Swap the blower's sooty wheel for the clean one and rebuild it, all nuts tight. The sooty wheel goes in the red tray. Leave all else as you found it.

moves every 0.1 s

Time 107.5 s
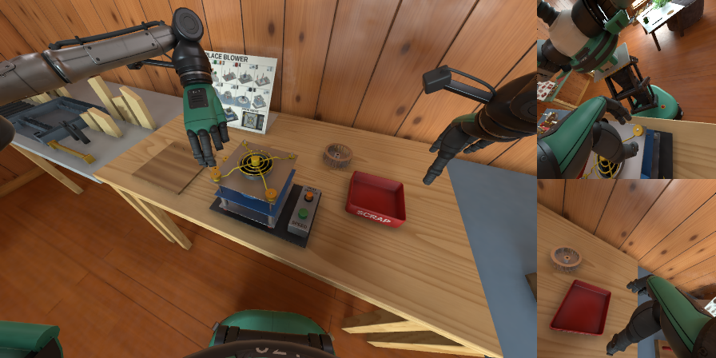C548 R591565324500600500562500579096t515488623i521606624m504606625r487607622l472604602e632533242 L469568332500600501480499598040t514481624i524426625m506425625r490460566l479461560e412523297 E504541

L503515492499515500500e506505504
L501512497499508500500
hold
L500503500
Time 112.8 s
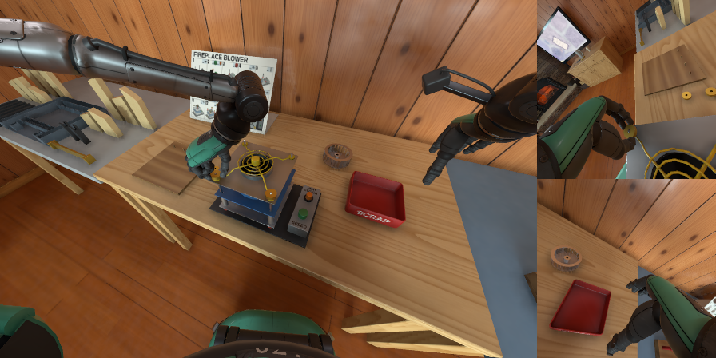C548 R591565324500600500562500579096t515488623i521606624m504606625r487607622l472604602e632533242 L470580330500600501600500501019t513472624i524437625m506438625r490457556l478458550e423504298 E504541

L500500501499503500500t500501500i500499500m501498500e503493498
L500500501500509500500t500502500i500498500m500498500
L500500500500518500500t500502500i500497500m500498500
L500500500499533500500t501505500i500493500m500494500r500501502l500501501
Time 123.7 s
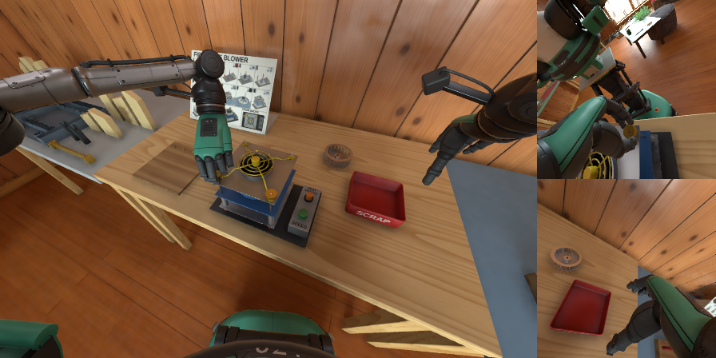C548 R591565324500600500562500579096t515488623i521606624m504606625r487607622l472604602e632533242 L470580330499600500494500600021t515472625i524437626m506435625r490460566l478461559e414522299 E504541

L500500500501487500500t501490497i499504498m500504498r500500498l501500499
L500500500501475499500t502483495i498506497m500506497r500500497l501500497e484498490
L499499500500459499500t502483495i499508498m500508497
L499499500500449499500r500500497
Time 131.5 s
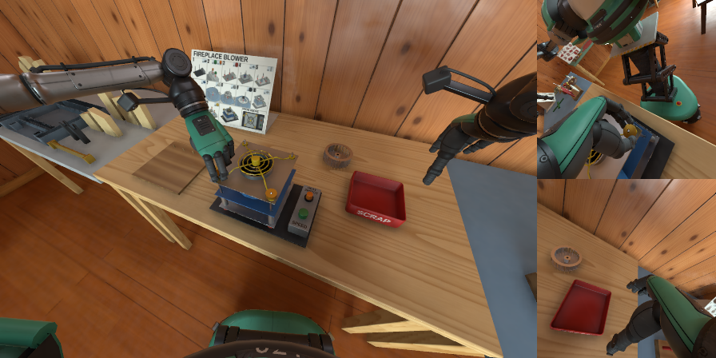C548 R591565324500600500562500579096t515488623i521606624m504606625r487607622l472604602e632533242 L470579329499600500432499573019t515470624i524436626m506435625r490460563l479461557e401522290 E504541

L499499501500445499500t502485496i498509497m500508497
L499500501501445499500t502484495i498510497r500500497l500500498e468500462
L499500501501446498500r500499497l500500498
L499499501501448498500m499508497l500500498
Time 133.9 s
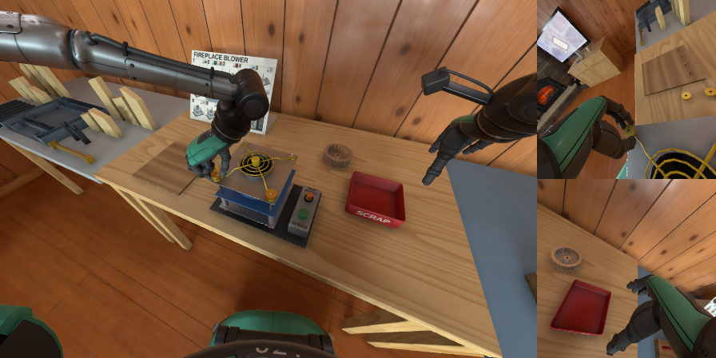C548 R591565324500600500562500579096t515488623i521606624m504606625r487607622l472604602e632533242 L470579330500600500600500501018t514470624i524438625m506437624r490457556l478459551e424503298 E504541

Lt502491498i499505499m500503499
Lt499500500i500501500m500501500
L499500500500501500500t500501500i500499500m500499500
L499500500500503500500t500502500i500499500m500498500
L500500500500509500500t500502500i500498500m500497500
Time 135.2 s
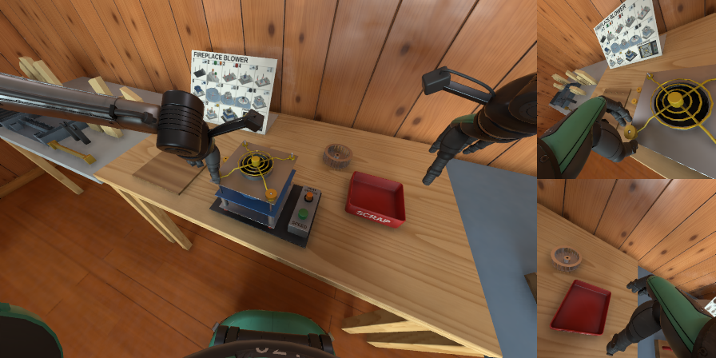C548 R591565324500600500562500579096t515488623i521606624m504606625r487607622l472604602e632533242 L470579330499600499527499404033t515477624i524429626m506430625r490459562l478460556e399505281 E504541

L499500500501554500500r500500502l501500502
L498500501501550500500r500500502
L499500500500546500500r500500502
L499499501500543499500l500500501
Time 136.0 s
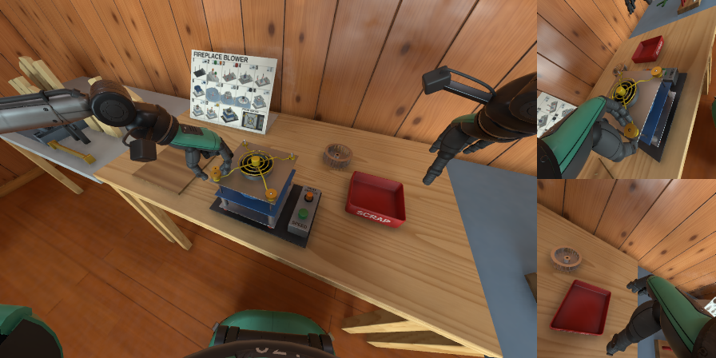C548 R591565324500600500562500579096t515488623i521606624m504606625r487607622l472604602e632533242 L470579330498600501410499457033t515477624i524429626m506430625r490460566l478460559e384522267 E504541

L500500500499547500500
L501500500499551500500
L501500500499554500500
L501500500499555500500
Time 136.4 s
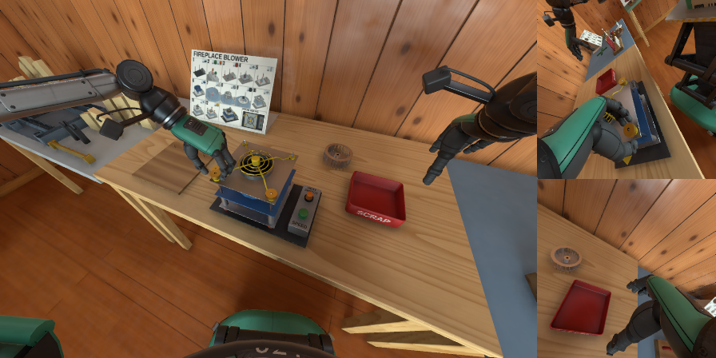C548 R591565324500600500562500579096t515488623i521606624m504606625r487607622l472604602e632533242 L470579330499600501405499530033t515477624i524429626m506430625r490460566l478460559e391524279 E504541

L501500500499555501500e536497538
L501500499499555502500
L501499499499555502500e540492531
L501500499499555502500
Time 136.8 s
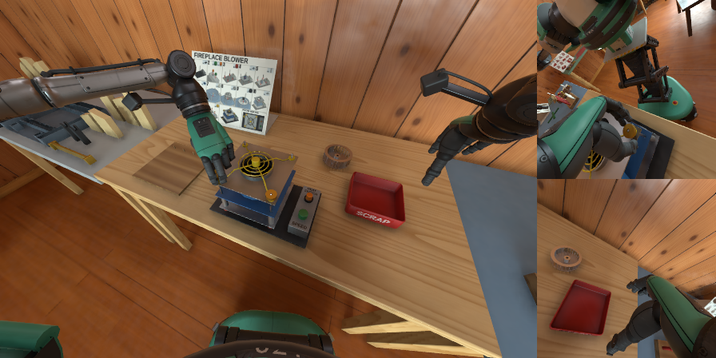C548 R591565325500600500562500579096t515488623i521606624m504606625r487607622l472604602e632534242 L470580330500600501457499590033t515477624i524429626m506430625r490460566l478460559e407524294 E504541

L501499500499543501500
L501499500499521501500
hold
hold
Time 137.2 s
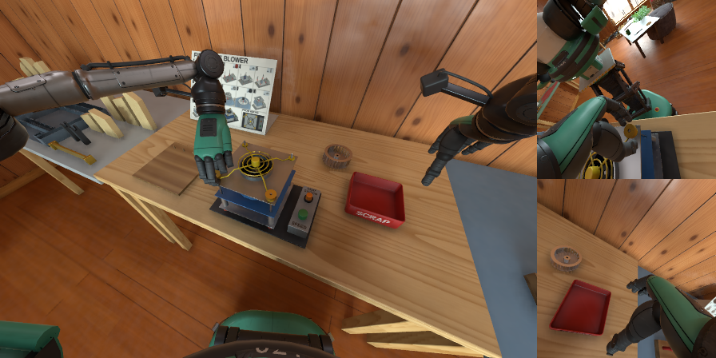C548 R591566325500600500562500579096t515488623i521606624m504606625r487607622l472604602e632534242 L470580330500600500495500600033t515477624i524429626m506430625r490460566l478460559e414523299 E504541

L499500500500500501500
Lt500495500i500506500m500504501
hold
Lt500495500i500506500m500505500
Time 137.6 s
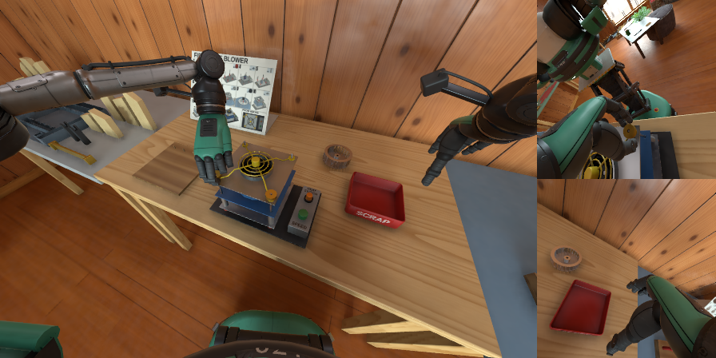C548 R591565325500600500562500579096t515488623i521606624m504606625r487607622l472604602e632534242 L470580330500600500495500600026t515474624i524433626m506432626r490460566l478460559e414523299 E504541

L500500499500499500500t500496500i500506500m500506500
Lt500496500i500502500m500506500
L500500500500498500500t500499499i500502499m500501499
L500500501500494500500t501492498i499505498m500502498r500500499e497497498
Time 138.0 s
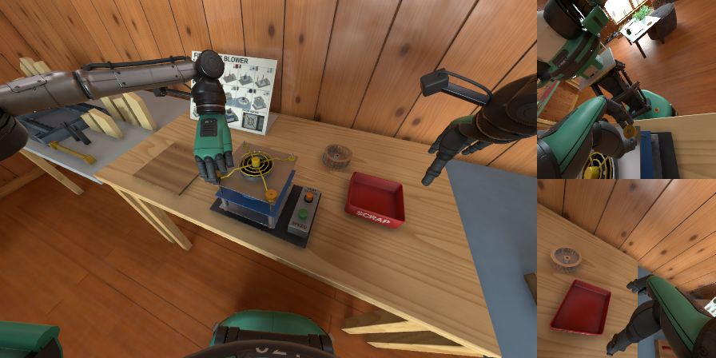C548 R591565325500600500562500579096t515488623i521606624m504606625r487607622l472604602e632534242 L470580330500600500494500600021t515472625i524436626m507436626r490460566l478460559e414523299 E504541

L499500501500487500500t501487496i499507497m500505497r500500497l501500497
L499499500500475499500t501488497i499507498
L500499500500459499500t502489497i499508498r500500497e473500482
L499499500500449499500t503488497m499507498r500500497l501500498
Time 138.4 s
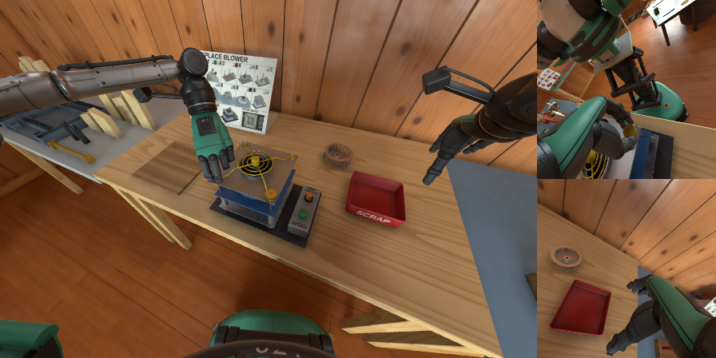C548 R591565324500600500562500579096t515488623i521606624m504606625r487607622l472604602e632533242 L470579330499600500457500590019t514470624i524436625m507436625r490460563l479460556e407523294 E504541

L499499500501446499500t503486496i498509497m499507497l500500498
L499499501501445499500t503485496i498510497m499508497r500500497l500500498e463502465
L499499501500444499500r500500497l500500498
L499499501500445498500l500499498e470499462
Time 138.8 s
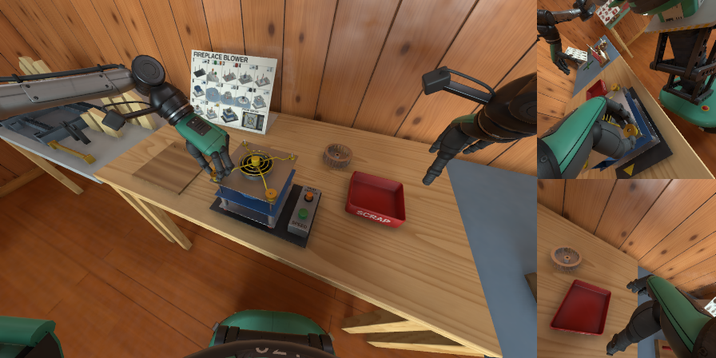C548 R591565324500600500562500579096t515488623i521606624m504606625r487607622l472604602e632533242 L470579330498600500405499531018t515469624i524436625m506436625r490460560l479460554e392523281 E504541

L499499501501447498500i498511497r500499498l500499498
L499499501501449499500
L499499501501452499500
L500499501501455499500r500499499l500499499
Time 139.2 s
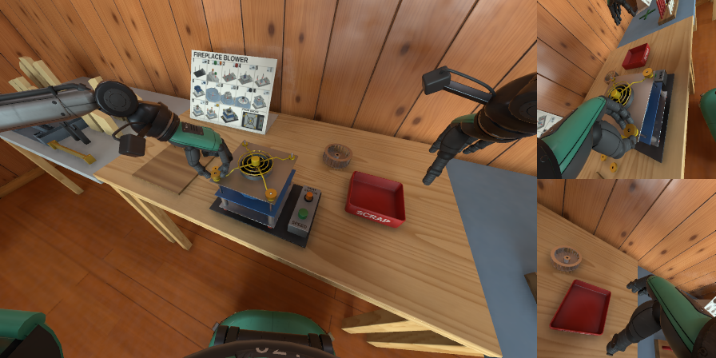C548 R591565324500600500562500579096t515488623i521606624m504606625r487607622l472604602e632533242 L470579330499600499407499465018t515469624i525436626m506437625r490459558l478459552e384523268 E504541

L500499500501456499500e498496492
L500499500500456499500
L500499500500455499500t502485495m500505498r499499499
Re500501500 L500499501500451500500e513494523
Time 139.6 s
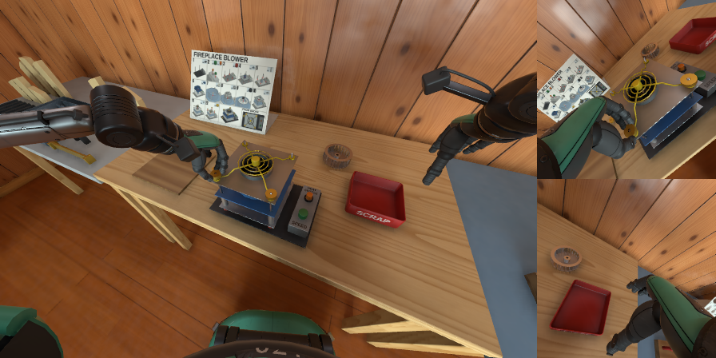C548 R591565324500600500562500579096t515488623i521606624m504606625r487607622l472604602e632533242 L470579329500600499455499411018t515470624i525436626m506437625r490458557l478458551e384522267 E504541

L500499501500448500500
L501500501500446499500
L501500501500445500500e539481544
L500499501500445500500e547480542
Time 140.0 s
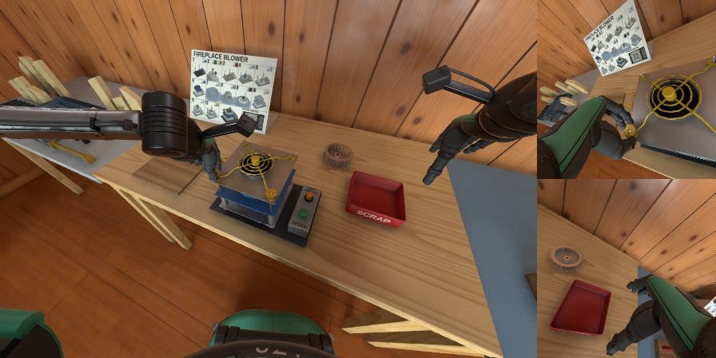C548 R591565324500600500562500579096t515488623i521606624m504606625r487607622l472604602e632533242 L470579330501600500532499405018t514471624i524437626m506438624r490458556l478458551e396516283 E504541

L500500501500445500500
L501500501499445500500e546483529
L500500501498445500500e549470520
L500500501499444500500t505483495i498509497r500499499e546467512
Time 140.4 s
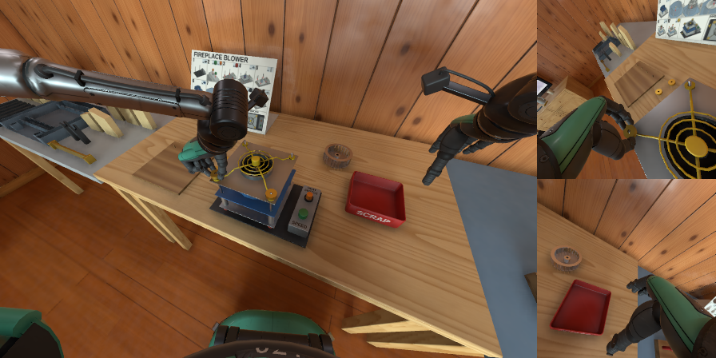C548 R591565324500600500562500579096t515488623i521606624m504606625r487607622l472604602e632534242 L470579330500600500591500458018t513471624i524438625m506438624r490458556l478458551e415508296 E504541

L500500501499452500500e537474506
L500500501499474500500
hold
hold
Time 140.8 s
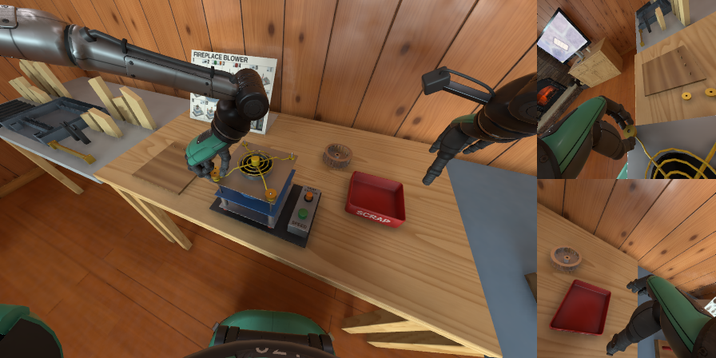C548 R591565324500600500562500579096t515488623i521606624m504606625r487607622l472604602e632534242 L470579330499600501600501501018t513471624i524438625m506438624r490457556l478458551e425501297 E504541

hold
Lt504490497i499506498m500503499
Lt501498500i500501500m500501500
Lt500501500i500499500m500499500
L500500501500503499500t500501500i500498500m500498500
L500500500500509499500t500502500i500498500m500497500
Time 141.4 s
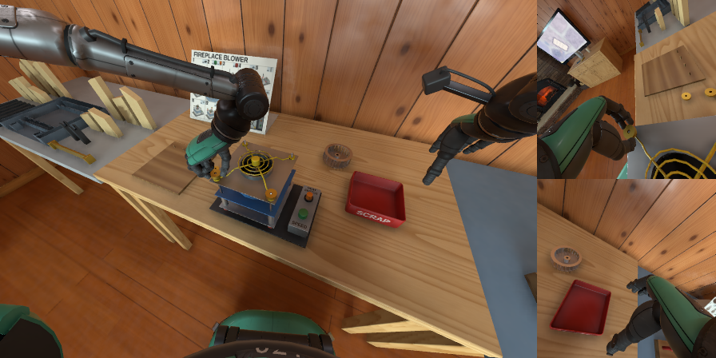C548 R591565324500600500562500579096t515488623i521606624m504606625r487607622l472604602e632533242 L470579330499600501600501499022t513473624i524436626m506436625r490457556l478458551e425501297 E504541

L500500500499518500500t501502500i500497500m500497500
L500500500499533500500t501505500i500494500m500495500r500501502l500501502e485493490
L500500499500547501500t501504500r500501504l501502503
L500499499500554501500t501502500m500497500r500503505l501502505
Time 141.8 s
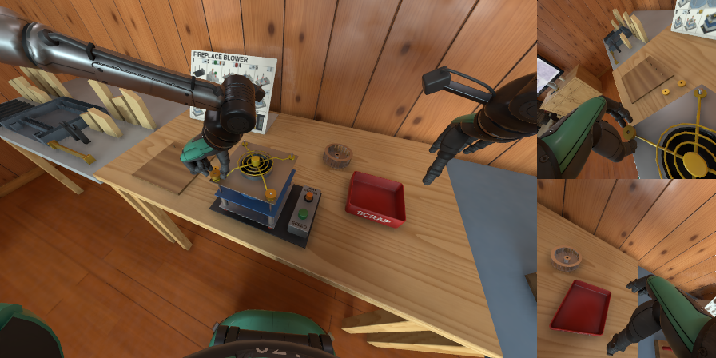C548 R591565324500600500562500579096t515488623i521606624m504606625r487607622l472604602e632533242 L470579330500600500589500454031t514477624i524431626m506431625r490458558l478459553e418499293 E504541

L499499499500555500500r500501506l500501503e459502474
L499500499500555500500m501499501r500500504l500500502
L500500499500555500500r500500504l500500502e448524466
L500500499500555500500m500499500r500500502e448541464
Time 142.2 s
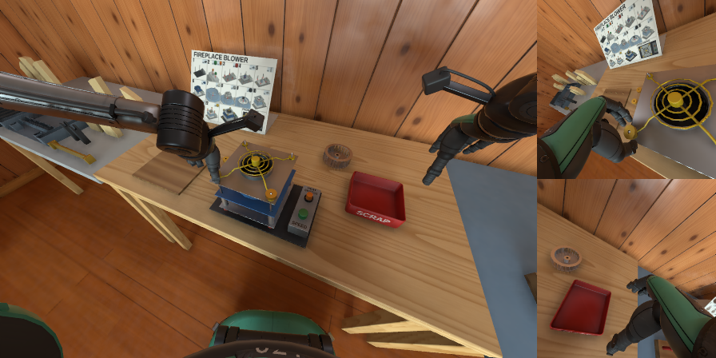C548 R591565324500600500562500579096t515488623i521606624m504606625r487607622l472604602e632533242 L470579330499600499527499404033t514477624i524430626m507429626r490459564l478460556e399504281 E504541

L499499500501554500500r500500502
L498499500501550500500l501500502
L499500500500546500500t501500500r500500501
L499500500500544500500
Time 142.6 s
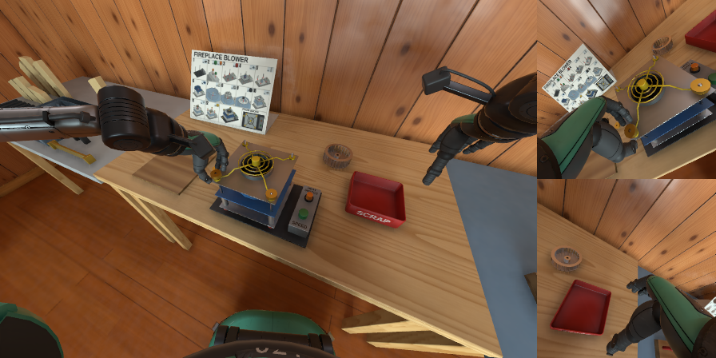C548 R591565324500600500562500579096t515488623i521606624m504606625r487607622l472604602e632533242 L470579330498600500453499412033t514477624i524430626m506429625r490459566l479461559e385517268 E504541

L499500501500543499500
L499499502500542499500e497513500
L500499502500543499500
Re500501500 L500500500499544499500e507511517
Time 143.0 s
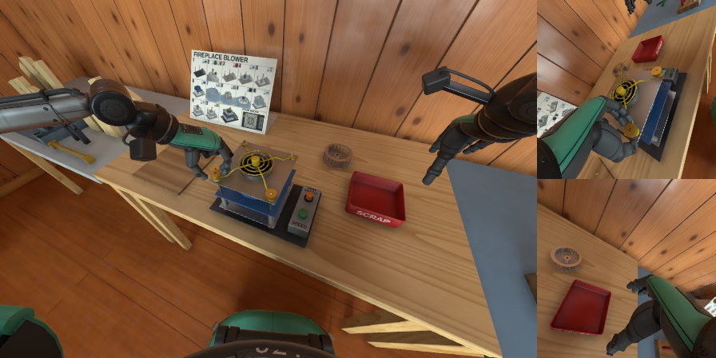C548 R591565324500600500562500579096t515488623i521606624m504606625r487607622l472604602e632533242 L470579330499600501410499457033t515477624i524430626m506429625r490460566l479461559e384522267 E504541

L500500500499547500500
L500501500499551500500
L501500501499554500500
L502500500499555501500e532498539
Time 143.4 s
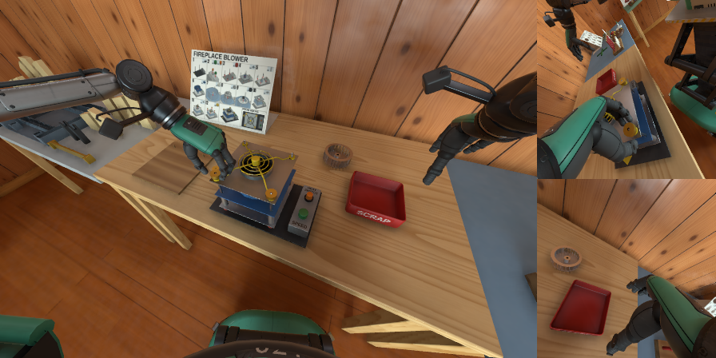C548 R591565324500600500562500579096t515488623i521606624m504606625r487607622l472604602e632534242 L470579330499600501405499530033t515477624i524430626m506429625r490460566l479461559e392524280 E504541

L502499499499555501500
L501499499499555501500
L501500499499555501500e539496531
L501500500499555502500e539491526
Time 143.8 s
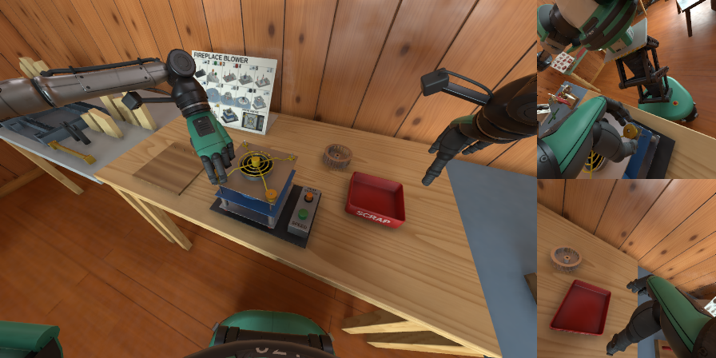C548 R591565324500600500562500579096t515488623i521606624m504606625r487607622l472604602e632534242 L470579330501600501458500591033t515477624i524430626m506429625r490460566l479461559e407523294 E504541

L500499500499543502500
L500499500500521501500
L500500499500505501500
L499500499
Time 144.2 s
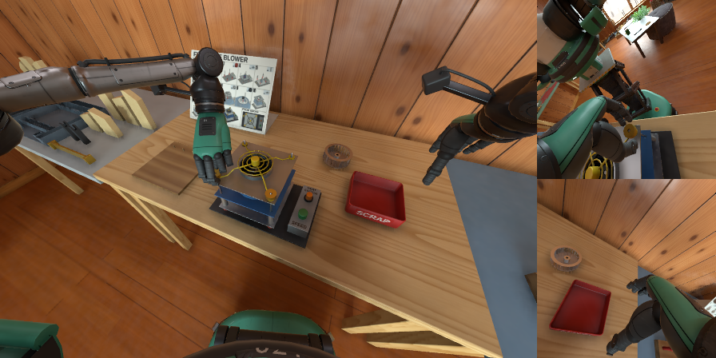C548 R591565324500600500562500579096t515488623i521606624m504606625r487607622l472604602e631534242 L470579330501600500495500600033t515477624i524430626m506429625r490460566l479461559e414522298 E504541

hold
Lt500496500i499506500m500504500
hold
Lt500496500i500506500m500504500
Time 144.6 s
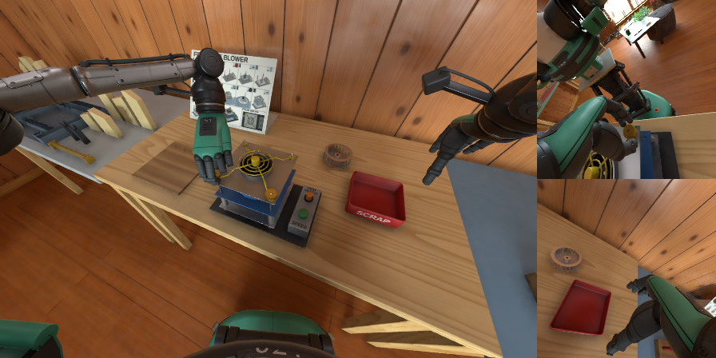C548 R591565324500600500562500579096t515488623i521606624m504606625r487607622l472604602e632534242 L470579330500600500495500600027t515475624i524434626m506432625r490460566l479461559e414522299 E504541

Lt500497500i500506499m500504500
L500500500500499500500t500497500i500506499m500504500
L500500500500498500500t500501500i500501500m500504500
L500499500500494500500m500505500
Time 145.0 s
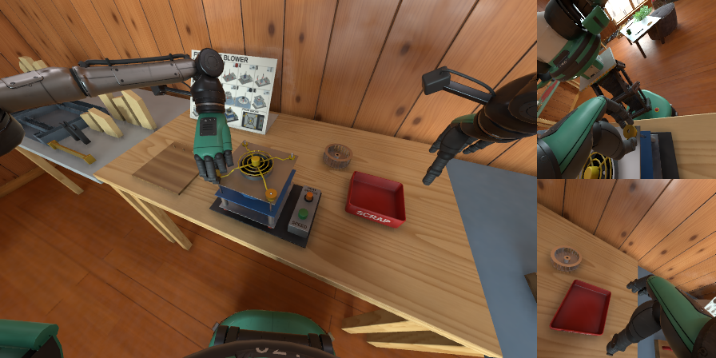C548 R591565324500600500562500579096t515488623i521606624m504606625r487607622l472604602e632534242 L470579330500600500494500600022t515473624i524437626m506436625r490460566l479461559e414522299 E504541

L500499500500488500500t500497499i499502499m500501499e494497496
L499500501500475499500t501490498i499506498m500503498r500500498l500500499
L499500501501459499500t501486497i499508498m500505497r500500497l500500497
L499500500501448499500t501487497i499508498m500507497e465501475
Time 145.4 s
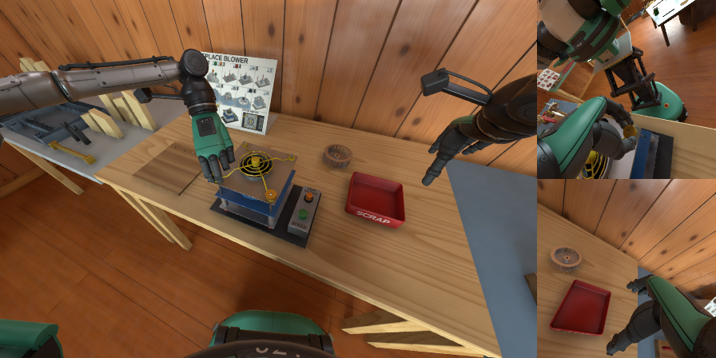C548 R591565325500600500562500579096t515488623i521606624m504606625r487607622l472604602e632534242 L470580330499600500458499591019t515470624i524438625m506436625r490460564l479461558e407523295 E504541

L499499500500445499500t501487497i498509498m500509497r500500497l501499498
L500499501500445499500t502486496i498509497r500500497l501499498
L499499502500445498500l501499498e466499462
L499500502501445498500r500500497l500500498
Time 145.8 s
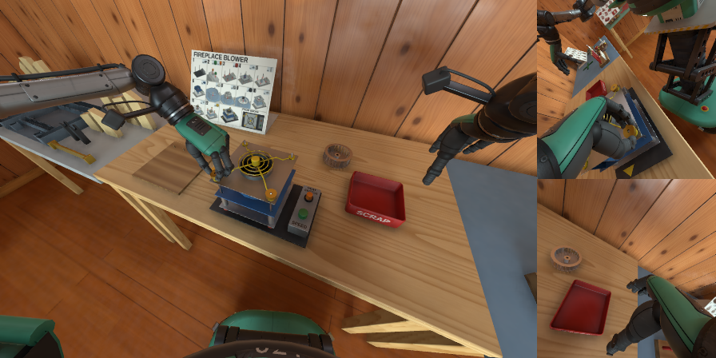C548 R591565324500600500562500579096t515488623i521606624m504606625r487607622l472604602e632534242 L470579329499600499405499532018t515470624i524438625m507436625r490460561l479459555e392523281 E504541

L499500501501446499500
L499500501501449499500r500499497l500500498
L499499502501453498500
L498499502501456499500
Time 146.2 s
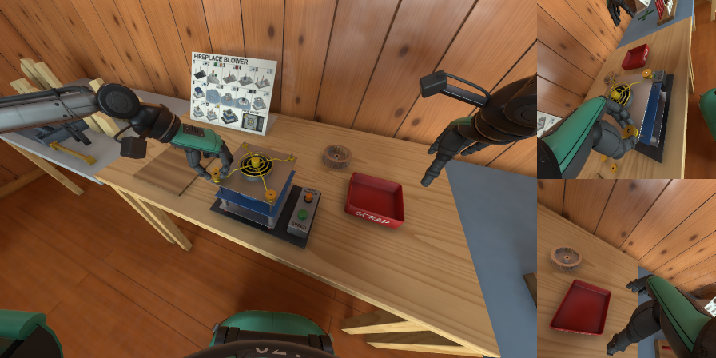C548 R591566325500600500562500579096t515488623i521606624m504606625r487607622l472604602e632534242 L470580330499600499406499465018t516470624i524438625m507436625r490459558l479459553e384524268 E504541

L498500501500458499500t500486496r500499498l500499499
L499500501500458500500
L499500501501456500500e503500510
L499500501501452500500r499499499l500499499
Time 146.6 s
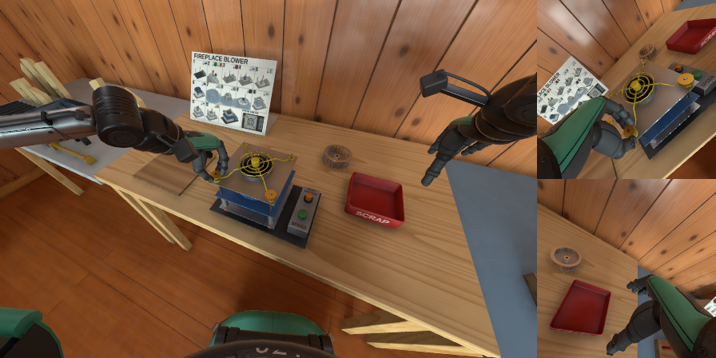C548 R591565325500600500562500579096t515488623i521606624m504606625r487607622l472604602e632534242 L470580330500600499452499412018t516470624i524438625m507436625r490458556l478459551e384523267 E504541

L499500501500449500500
L499500501500447500500
L499500500500445499500e536485542
L499500500500445500500e544483542
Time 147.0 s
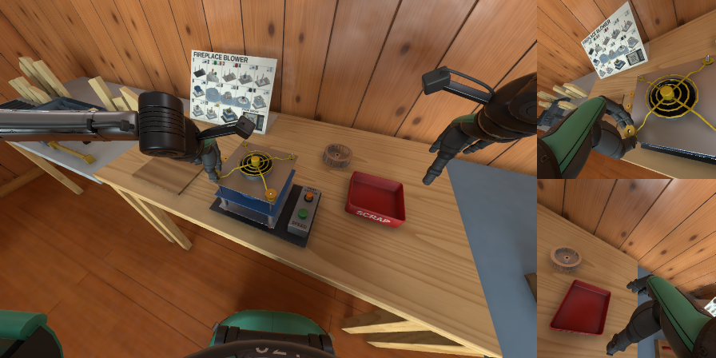C548 R591565324500600500562500579096t515488623i521606624m504606625r487607622l472604602e632534242 L470579330501600500528500404018t516470624i524438625m507437625r489457556l478458551e395518282 E504541

L499500500500445500500e547486538
L500501500499445500500e547481530
L500501499499445500500e549469521
L500500499499445500500e546464512
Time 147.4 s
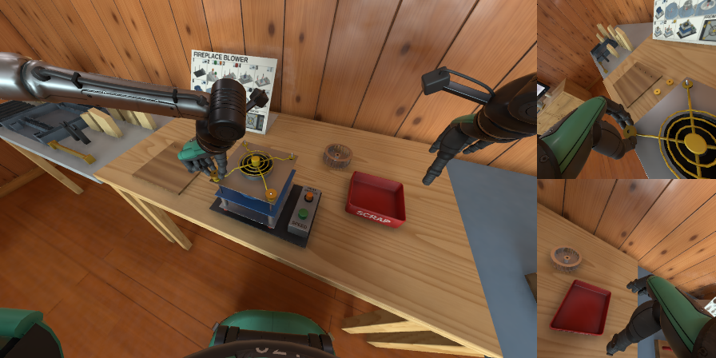C548 R591565324500600500562500579096t515488623i521606624m504606625r487607622l472604602e632534242 L470579330500600500590500456018t516471624i524439625m507437625r489457556l478458551e415509295 E504541

L500500500500450500500e538471506
L500498500500470500500e523483502
L499497499
L499496499e502495498
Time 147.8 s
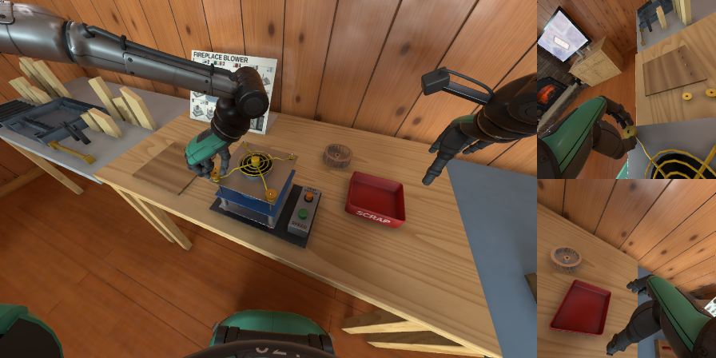C548 R591565324500600500562500579096t515488623i521606624m504606625r487607622l472604602e632534242 L470579330500600500600500502018t516471624i524439625m507437625r489457556l478458551e425500297 E504541

L500496500
hold
hold
hold
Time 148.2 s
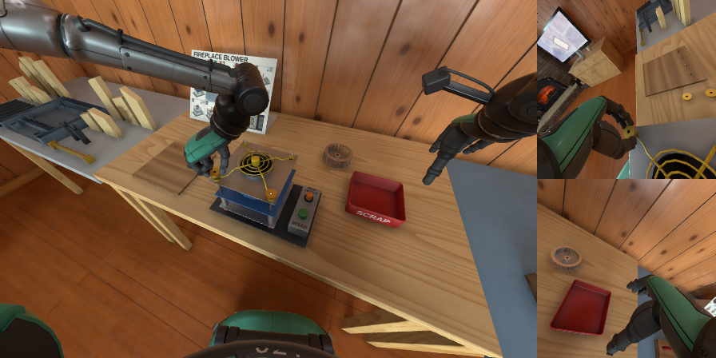C548 R591565324500600500562500579096t515488623i521606624m504606625r487607622l472604602e632534242 L470577330500600500600500501018t516471624i524439625m507437625r489457556l478458551e425499296 E504541

L500493499500504500500t500486496i499507498m499507497
L499486500500509500500
L498478501500517500500t499488496i499506498m500506497
L496474503500526500500m500506498
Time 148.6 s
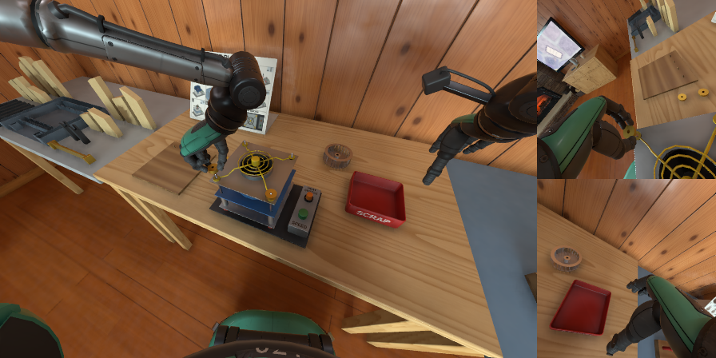C548 R591565324500600500562500579096t515488623i521606624m504606625r487607622l472604602e632534242 L470574330500600500600500492018t515471624i524439625m506437625r489457556l478458551e423497294 E504541

L492477508500535501500t500489497e475490481
L489484512501542501500t501489497i499505499m500506498e467496477
L487490515501545501500e460505475
L485493516500546501500e456513472
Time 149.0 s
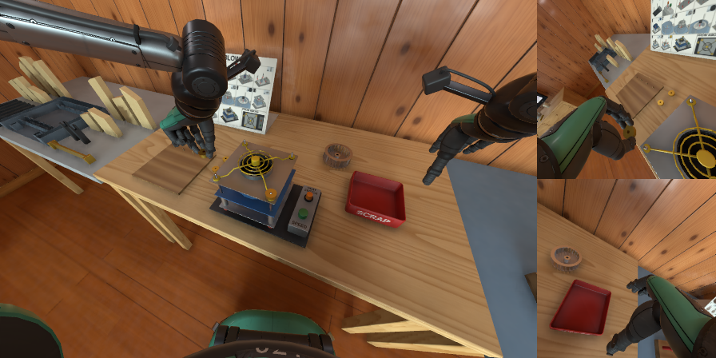C548 R591565324500600500562500579096t515488623i521606624m504606625r487607622l472604602e632534242 L466565335500600500575500434018t514471624i524439625m506436625r489457556l478458551e409495285 E504541

L485495516500546500500t502489497e455520470
L485497516501546500500e458526469
L484498517501545500500
L484500517500545500500
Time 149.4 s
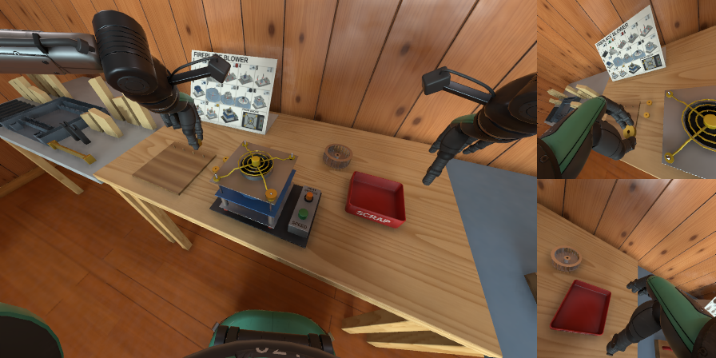C548 R591565324500600500562500579096t515488623i521606624m504606625r487607622l472604602e632534242 L459563342500600499516500401018t515471624i524439625m507436625r489457556l478458551e391506272 E504541

L484502517500545500500
L485504517500544500500
L485507517501543500500
L485510517501542500500
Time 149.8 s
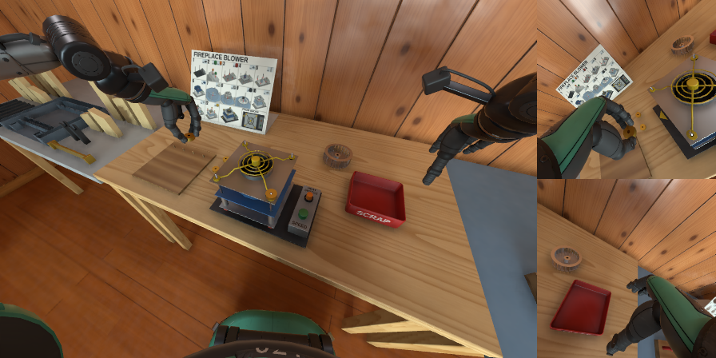C548 R591565324500600500562500579096t515488623i521606624m504606625r487607622l472604602e632534242 L453565349498600499452499412018t515471624i524439626m507436625r489457556l478458551e385516266 E504541

L485518517500541499500e502517512
L486529517500541499500
L489542513500531500500
L494550507501517500500
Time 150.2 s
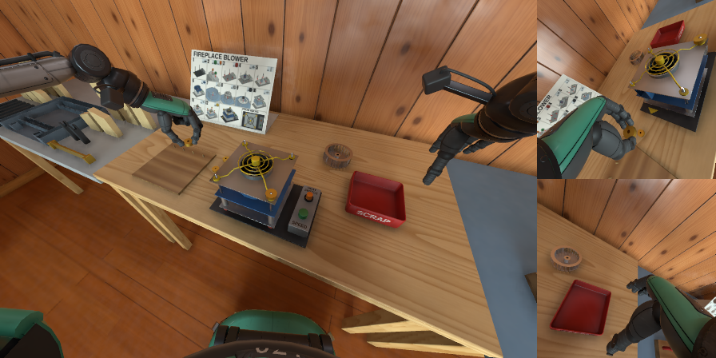C548 R591565324500600500562500579096t515488623i521606624m504606625r487607622l472604602e632534242 L448574355500600499415499448018t515471624i524439626m507436625r489457556l478458551e387522272 E504541

L498553502
L499550500e503510506
L500545500
L500541500
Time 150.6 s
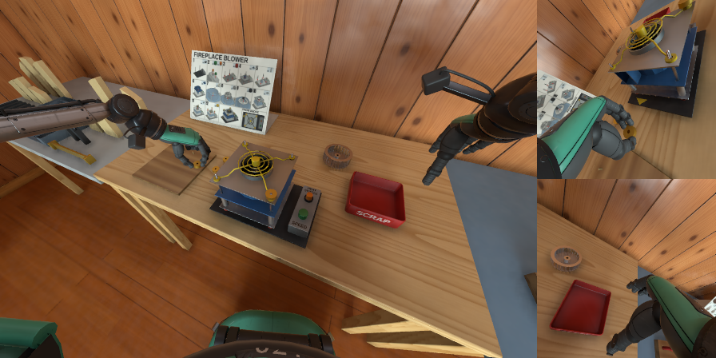C548 R591565324500600500562500579096t515488623i521606624m504606625r487607622l472604602e632534242 L447597356500600500410499456018t515471624i524439626m507436625r489457556l478458551e389528276 E504541

L500537499500501500500
L499531500
L500525500
L500520500
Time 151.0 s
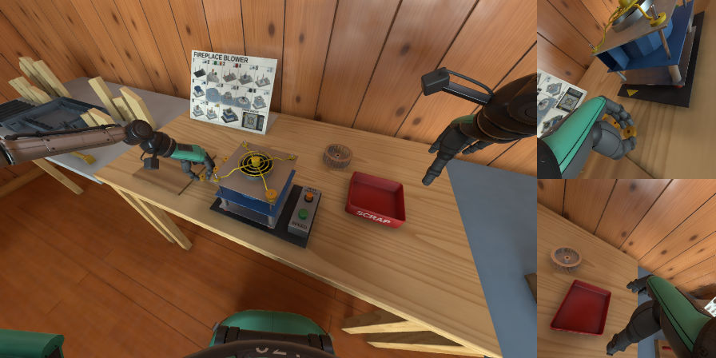C548 R591565324500600500562500579096t515488623i521606624m504606625r487607622l472604602e632534242 L447613356500600500410500457018t515471624i524439626m507436625r489457556l478458551e391533279 E504541

L500515500
L500511500t502489497m499505498
L500506500
hold
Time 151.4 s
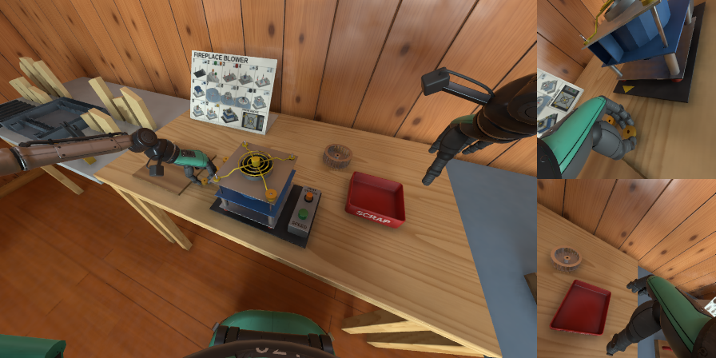C548 R591565324500600500562500579096t515488623i521606624m504606625r487607622l472604602e632534242 L447618356500600500410500457018t515471624i524439625m506437625r489457556l478458551e391535280 E504541

hold
hold
L500501499t501493498i500503499m500503499
L500499499t500498500i500501500m500501500e500495500
Lt500501500i500499500m500499500
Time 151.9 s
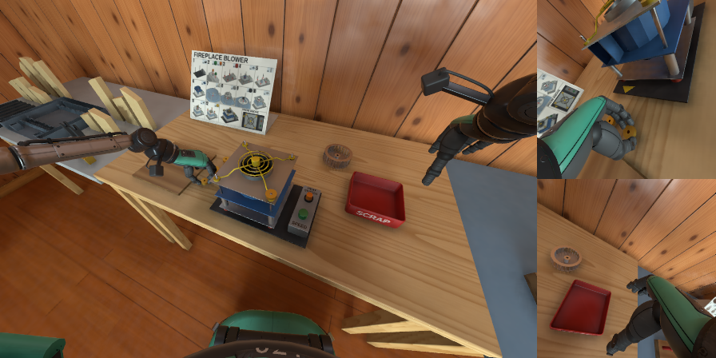C548 R591565324500600500562500579096t515488623i521606624m504606625r487607622l472604602e632534242 L447618356500600500410500457019t515472624i524439625m506436625r489457556l478458551e391534280 E504541

L500500500t500501500i500498500m500499500
Lt500502500i500498500m500498500
L500498500500499500500t500502500i500497500m500497500
L500492500t500507500i500491500m500493500r500501502l500501501
L500485500t500507500i500489500m500492500r501503503l501502505
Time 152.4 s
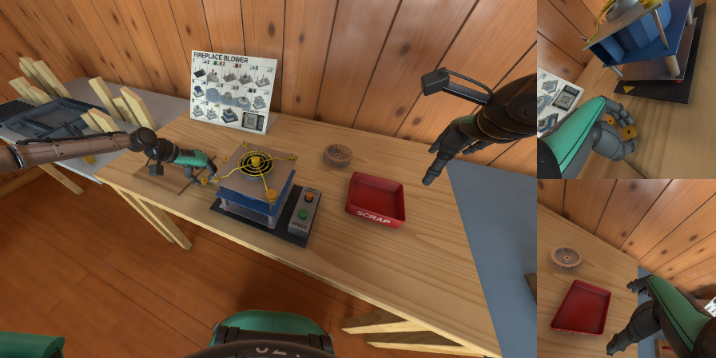C548 R591565324500600500562500579096t515488623i521606624m504606625r487607622l472604602e632534242 L447616356500600500410500456027t515475624i524434626m506432625r489458556l478458551e391534280 E504541

L500477500r500502506l500501503
L500470499r500501504l501502505
L500461499r500500503l500500503
L500454500r500500502l500500502
